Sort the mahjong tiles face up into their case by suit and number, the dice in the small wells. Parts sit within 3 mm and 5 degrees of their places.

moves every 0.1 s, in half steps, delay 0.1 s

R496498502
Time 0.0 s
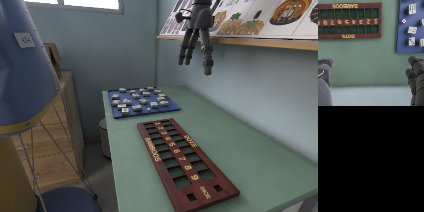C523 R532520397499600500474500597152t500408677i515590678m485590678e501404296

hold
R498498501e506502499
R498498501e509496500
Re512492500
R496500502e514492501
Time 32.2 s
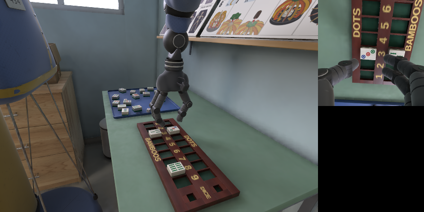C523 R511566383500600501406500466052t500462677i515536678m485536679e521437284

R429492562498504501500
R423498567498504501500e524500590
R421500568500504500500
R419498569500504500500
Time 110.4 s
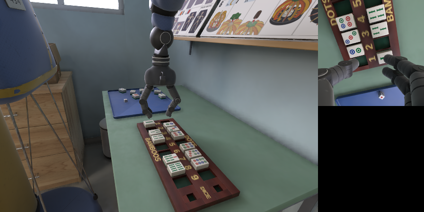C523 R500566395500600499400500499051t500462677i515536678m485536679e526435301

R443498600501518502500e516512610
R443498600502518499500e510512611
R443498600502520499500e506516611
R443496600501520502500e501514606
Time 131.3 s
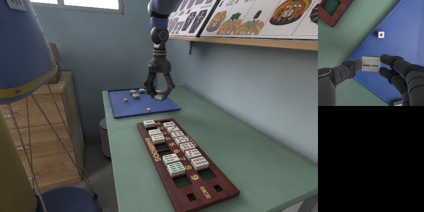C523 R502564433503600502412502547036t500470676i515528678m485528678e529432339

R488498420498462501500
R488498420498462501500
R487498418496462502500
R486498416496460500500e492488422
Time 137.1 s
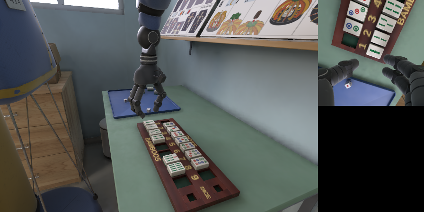C523 R491565397500600500422500437051t500463677i515536678m485536678e526427310

R478496564500462500500
R478498564502462499500
R478500564502462499500
R478498564500462500500
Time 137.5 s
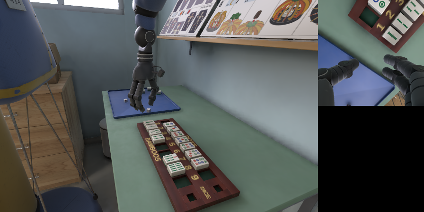C523 R487565411500600500443500418051t500463677i515536678m485536678e527426327

R480496563500462500500e498498567
R480498563500462500500e496494564
R478498564502462499500e495498562
R478498564502462499500e494502560
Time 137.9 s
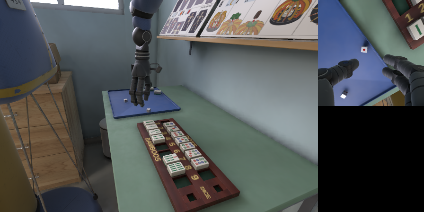C523 R483565424500600499469499405051t500463677i515536678m485536678e527426343

R478496564500462500500e492498561
R481498565500464500500e489498563
R480498563502464499500
R480498563502462499500
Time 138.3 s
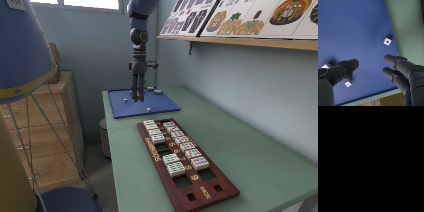C523 R479565438500600500496500400051t500463677i515536678m485536678e525425357

R479498562500462500500
R478498564500462500500
R478498564500462500500
R478498564500462500500e480494559
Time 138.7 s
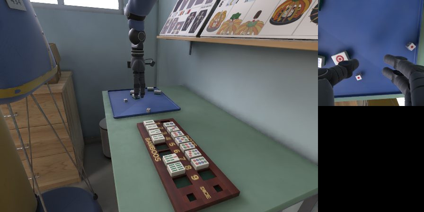C523 R474565453500600500528500404051t500463677i515536678m485536678e520424374

R480498563502464499500e477494558
R481508558502468499500e482504551
R482520546502472499500e485516544
R488524532500480500500e490518535
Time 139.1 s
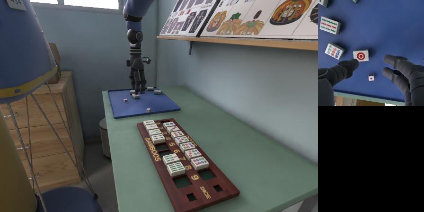C523 R471566464500600500549500413051t500463677i515536678m485536678e516424384

R493518520500488500500
R496508509
R497502504
R498498501502500499500
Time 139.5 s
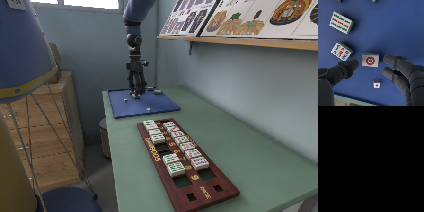C523 R469570469500600499558500419051t500463677i515536678m485536678e514426390

hold
hold
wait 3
R499498498
hold
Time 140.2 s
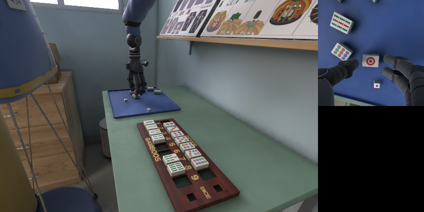C523 R469570469500600500558500419051t500463677i515536678m485536678e515426390

hold
hold
R497516504t500505500i500494500m500495500
R496530505500502500500
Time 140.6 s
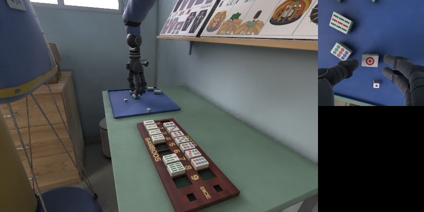C523 R469570469500600500558500419051t500463677i515536678m485536678e515426389

R496526505t500505500i500494500m500495500
R496510502t500505500i500494500m500495500
Rt500505500i500494500m500495500
Rt500505500i500494500m500495500
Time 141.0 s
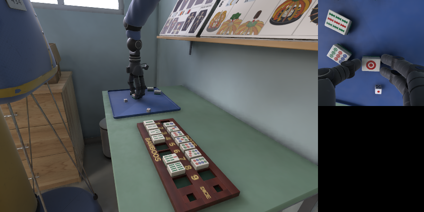C523 R469575470500600500558500418038t500469677i515529679m485530678e515430391

R498500501t500502499i500498499m500499499
R498498501t500505498i500496498m500497498
R498488501t500506498i500495498m500496499
R498476501
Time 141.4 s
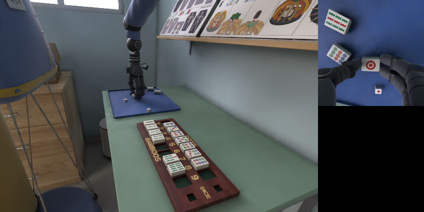C523 R469575469500600500558500418036t500470677i515528678m485529678e515430391

R501466497500502500500
R502458492500506500500m500496499
R508460485500512500500
R512468475500518500500
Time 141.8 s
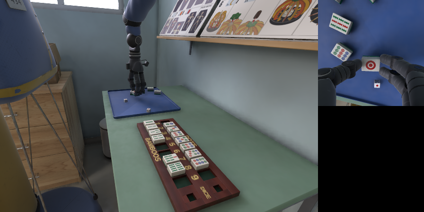C523 R469569469500600500556500417036t500470677i515528678m485529678e515426388

R518478465498526501500
R522486456498532501500
R523492451500534500500e519498447
R525496450500536500500
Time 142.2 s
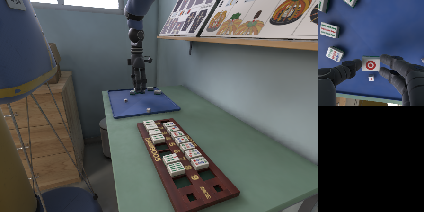C523 R473564462500600500540500408036t500470677i515528678m485529678e518423379

R527496449500538500500
R527498449498538501500
R525498450498536501500
R525498450499536498500
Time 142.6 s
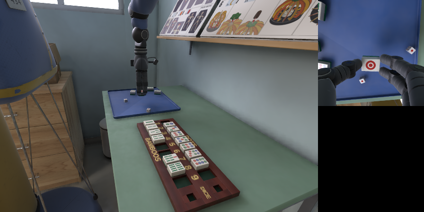C523 R479564450500600500514500401036t500470677i515528678m485529678e522424366

R527498449499538498500
R527498449498538501500
R528498451498536501500e513506436
R527498449500536500500e508502439
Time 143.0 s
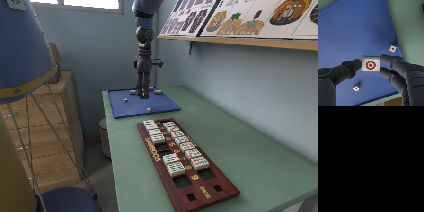C523 R485564439500600500486500401036t500470677i515528678m485529678e526426353

R527498449499538498500
R527498449499538498500
R525498450500536500500
R525498450498536501500
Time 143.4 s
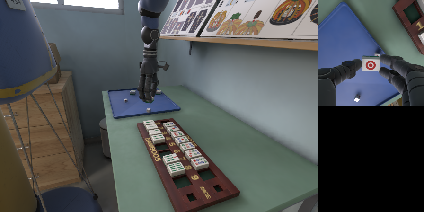C523 R492564428500600500459500409036t500470677i515528678m485529678e527426340

R527498449498538501500
R527498449499538498500e500500434
R527498449499538498500
R525496450499536498500
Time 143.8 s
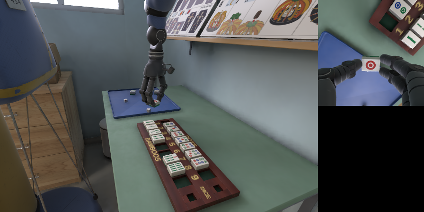C523 R498564415500600500433500426036t500470677i515528678m485529678e528427323

R526498447500536500500
R527498449500538500500
R526498452498536501500
R524498455498534501500e492506447
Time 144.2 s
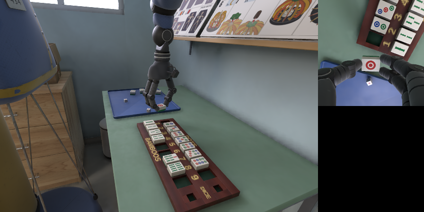C523 R504564406500600500417500444036t500470677i515528678m485529678e527429312

R518500463499528498500e493506454
R513504470499522498500e495506457
R508514482500514500500e497514479
R506524490500508500500
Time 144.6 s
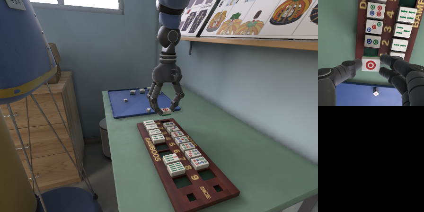C523 R508564397500600500407500463036t500470677i515528678m485529678e525430303

R501530497
R498526501
R496514502
hold
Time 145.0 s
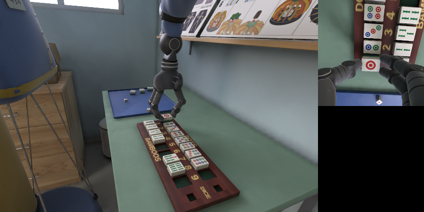C523 R509571396500600500406500466036t500470677i515528678m485529678e526434302

hold
hold
R498498501
R498500501500502500500
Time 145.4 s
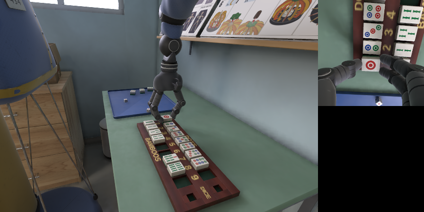C523 R509571396500600500406500466036t500470677i515528678m485529678e526434302

R498504501500504500500
R498506501499504498500
R498506501
R498506501500502500500
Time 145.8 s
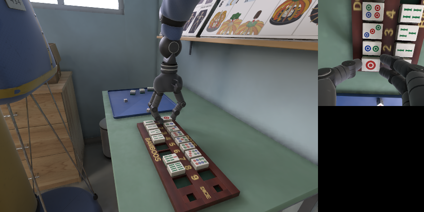C523 R509572395500600500405500468036t500470677i515528678m485529678e526435302

R498508501
hold
hold
hold
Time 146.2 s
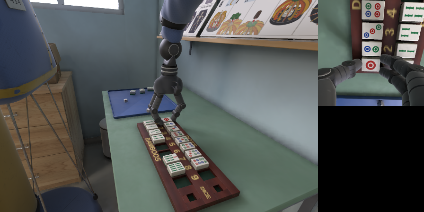C523 R509574395500600500405500469036t500470677i515528678m485529678e527437302

Rt500503499i500498499m500498499
Rt500501500i500499500m500499500
Rt500498500i500502500m500502500
Rt500497500i500503500m500503500
Rt500496500i500504500m500504500
Rt500495500i500507500m500506500
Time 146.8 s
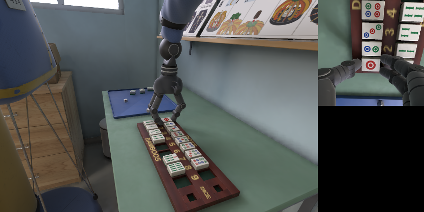C523 R509574395500600500405500469040t500468677i515530678m485530678e527437302

hold
Rm500503500
Ri500501500
hold
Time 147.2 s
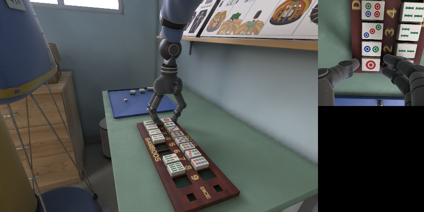C523 R509574395500600500405500469051t500463677i515536678m485536678e527437302

R498490501
R498478501
R496468509
R495466523500502500500
R494470544499504498500e505480534
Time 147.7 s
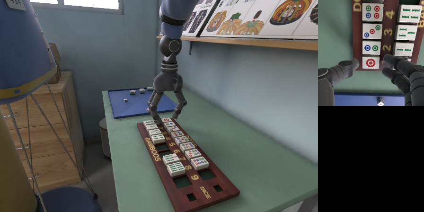C523 R509570397500600500405500469051t500463677i515536678m485536678e526434303

R492476566499508498500e508484561
R489484588499510498500e512494585
R486492603502512499500e511506596
R487498610502512499500e509508600
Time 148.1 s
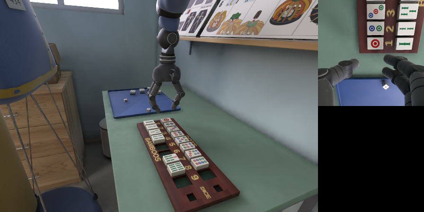C523 R508566409501600500404501474051t500463677i515536678m485536678e528431315

R486498612501512497500
R486496612501514497500
R486496612503514496500
R486498612504512498500e493514600
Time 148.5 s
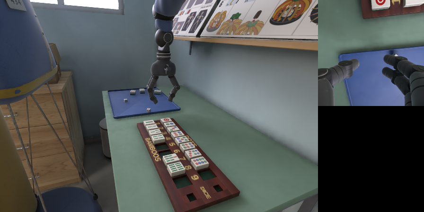C523 R506566433502600500401502483051t500463677i515536678m485536678e529433339

R486498612504512498500
R487496614503514496500
R488498611501514497500
R488498611501512497500e477514599
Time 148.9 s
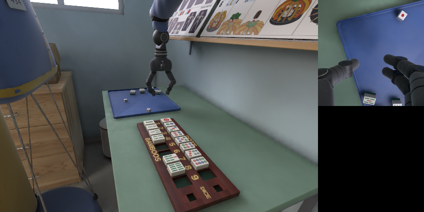C523 R504565457503600501400503493051t500463677i515536678m485536678e526435361

R486498612504512498500e471510598
R487504605503512496500e473518588
R488516591503510496500e474528578
R492522568503508496500
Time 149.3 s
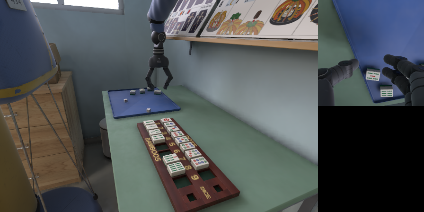C523 R501566480504600501400504503051t500463677i515536678m485536678e521438382

R494522547
R495514525502504499500
R498504508502502499500
hold
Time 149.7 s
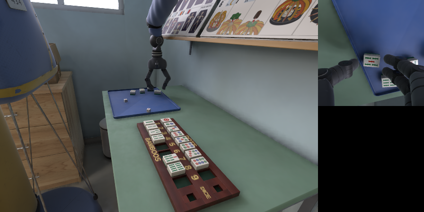C523 R500571491505600501400505507051t500463677i515536678m485536678e517443392

hold
hold
R500516500499500503500t500505500i500494500m500495500
R499530498498500505500
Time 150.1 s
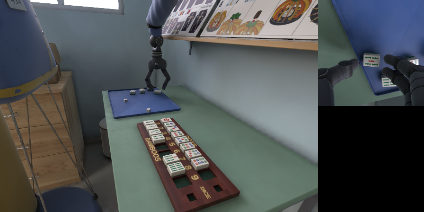C523 R500571491505600502400505507051t500463677i515536678m485536678e517444392

R491526500t500505500m500495500
R485510501t500505500i500494500m500495500
R487502500t500505500i500494500m500495500
Rt500505500m500495500
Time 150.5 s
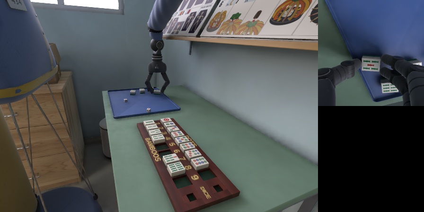C523 R499575491503600501400503507038t500469677i515529678m485530678e517447393

Rt500502499i500499499m500499499
Rt500505498i500497499m500498499
Rt500507498i500495499m500496499
R498496501i500495499
R496488502
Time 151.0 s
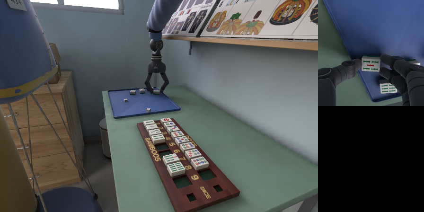C523 R499576491503600501400503507036t500470676i515528678m485529678e517447393

R497476499m500496499
R498464492
R498458483500498500500
R499460464500496500500
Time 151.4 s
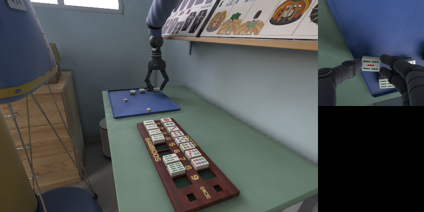C523 R498569490503600501400503507036t500470677i515528678m485529678e518443390

R502466444500496500500e518472449
R504478423498494501500e522474436
R503486405498492501500
R504490395498490501500
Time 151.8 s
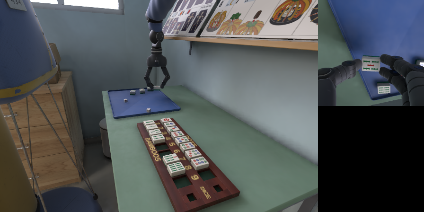C523 R499565477503600501400503503036t500470677i515528678m485529678e521438381

R503492389498490501500
R503496389498490501500e523490401
R502498387496490502500e519488401
R503498389496490502500e515490398
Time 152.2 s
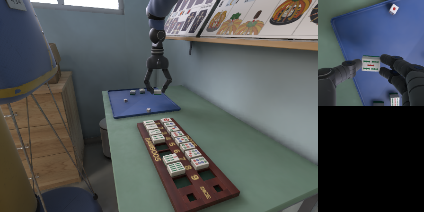C523 R500564450503600501400503494036t500470677i515528678m485529678e527434355

R504500391499490503500e510492397
R503498389498490501500e508494393
R503498389498490501500e503498393
R503498389496490502500e500498391
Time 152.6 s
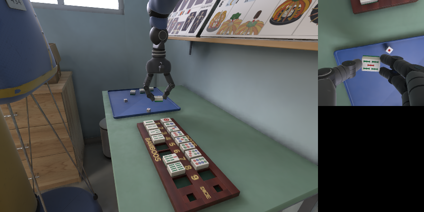C523 R501564429502600502401503488036t500470677i515528678m485529678e529433338

R503498389496492502500e494498389
R503498389498492501500e488498386
R503498389498490501500e483498382
R503498389498490501500e478500380
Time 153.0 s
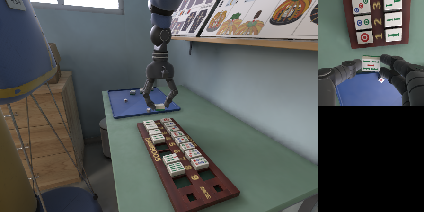C523 R502564405502600501402502481036t500470677i515528678m485529678e528432314

R503498392498490501500e473502383
R502498390498490501500e466502382
R504498391498490501500
R503498393498490501500
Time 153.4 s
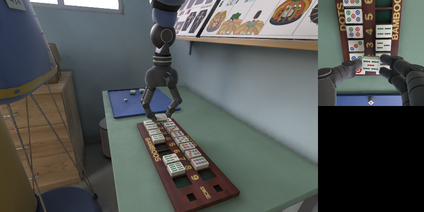C523 R503564381501600501404501474036t500470677i515528678m485529678e522431288

R503498401496492502500
R501500418498494501500e457506416
R500506436497494499500
R500516459497496499500
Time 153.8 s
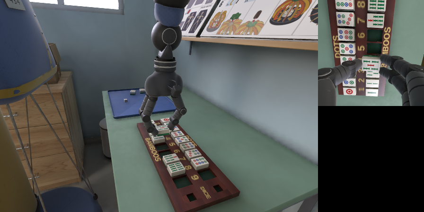C523 R504564361500600501405500468036t500470677i515528678m485529678e512433265

R501526477
R500530491
R497526499
R496514502
